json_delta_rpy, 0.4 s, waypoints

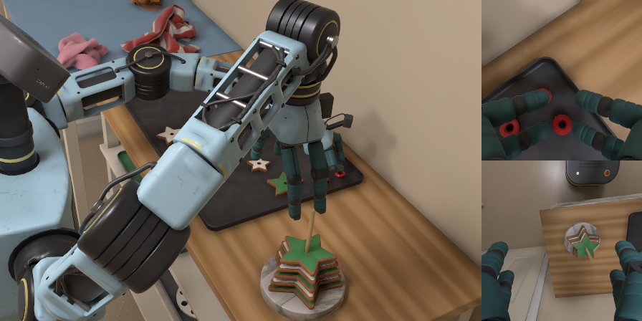R 399 -258 370, 0 0 -100, 0 100 0, 112, tips 19 -66 131, 19 66 131, -19 66 131, -19 -66 131. L 714 88 38, 45 -28 -85, -53 -85 0, 22, tips 19 19 109, 19 -19 109, -19 -19 109, -19 19 109. Base. Camera 73 -852 912, 31 73 -61, 93 -37 4

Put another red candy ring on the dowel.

{"right": {"position": {"x": -0.1, "y": 0.1, "z": 0.1}}, "left": {"position": {"x": -2.3, "y": -0.3, "z": -24.2}, "rotation": {"roll": 0.5, "pitch": 0.2, "yaw": 0.0}, "thumb": {"thumb_x": 0.0, "thumb_y": -0.3, "thumb_z": 0.0}, "index": {"index_x": 0.0, "index_y": 0.2, "index_z": -0.3}, "middle": {"middle_x": 0.0, "middle_y": 0.5, "middle_z": -0.3}, "ring": {"ring_x": 0.0, "ring_y": -0.6, "ring_z": 0.1}}, "base": {"forward": 0.0, "left": -0.1, "turn_left": 0.0}}
